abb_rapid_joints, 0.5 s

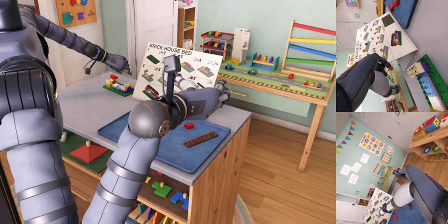R joints 1 38 30 141 73 -60 95, 443 -242 1174, 40 92 3, 90 -39 -19, 96, tips 15 -12 123, 21 106 124, 4 106 125, -13 107 122, -28 104 102. L joints 34 98 -67 92 9 11 19, 489 598 895, 58 45 -68, -62 79 -1, 30, tips 15 -16 124, 15 -77 125, 7 -43 74, -10 -40 63, -22 -40 57. Torso joints 682. Base. Camera 123 -782 1421, 36 80 -47, 92 -40 2
T_ROB_R: MoveAbsJ [0.5,37.5,30.4,141.2,72.7,-60.3,94.9], vmax, fine, tool0;
T_ROB_R: g_MoveTo 96.0;
T_ROB_R: Set_thumb [15.0,-12.0,123.1];
T_ROB_R: Set_index [21.1,105.6,124.2];
T_ROB_R: Set_middle [4.0,106.3,125.3];
T_ROB_R: Set_ring [-12.5,106.7,121.6];
T_ROB_R: Set_little [-28.1,104.4,102.2];
T_ROB_L: MoveAbsJ [33.8,97.5,-67.5,92.4,8.9,11.2,19.2], vmax, fine, tool0;
T_ROB_L: g_MoveTo 29.7;
T_ROB_L: Set_thumb [15.0,-15.6,124.1];
T_ROB_L: Set_index [15.1,-77.5,125.3];
T_ROB_L: Set_middle [6.6,-43.2,73.5];
T_ROB_L: Set_ring [-10.0,-39.9,63.5];
T_ROB_L: Set_little [-22.1,-40.3,57.0];
Set_torso [681.7];
Set_base [0.0,0.0,0.0];

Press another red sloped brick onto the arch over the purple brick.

T_ROB_R: MoveAbsJ [0.5,37.5,30.4,141.1,72.8,-60.3,94.8], vmax, fine, tool0;
T_ROB_L: MoveAbsJ [15.3,93.9,-44.9,105.6,16.5,-12.9,17.1], vmax, fine, tool0;
T_ROB_L: g_MoveTo 30.3;
T_ROB_L: Set_thumb [15.2,-15.4,124.1];
T_ROB_L: Set_index [15.1,-77.6,125.3];
T_ROB_L: Set_middle [6.6,-43.3,73.8];
T_ROB_L: Set_ring [-10.1,-40.0,66.0];
T_ROB_L: Set_little [-21.8,-39.8,58.5];
